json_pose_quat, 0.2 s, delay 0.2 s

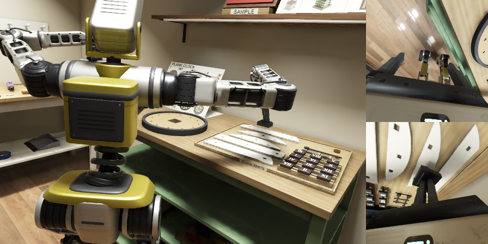R 363 -588 98, 1 -29 -96, 100 4 0, 6. L 360 162 172, 0 0 -100, 0 -100 0, 110. Base. Camera -744 -204 388, 96 -2 -29, 1 -100 8
{"right": {"position": [0.363, -0.588, 0.098], "rotation": [0.105, 0.687, 0.713, -0.099], "gripper": 0.006}, "left": {"position": [0.360, 0.162, 0.172], "rotation": [0.000, 1.000, 0.001, 0.000], "gripper": 0.110}, "base": [0.000, 0.000, 0.000]}

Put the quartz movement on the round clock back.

{"right": {"position": [0.392, -0.490, 0.097], "rotation": [0.101, 0.690, 0.710, -0.097], "gripper": 0.000}}
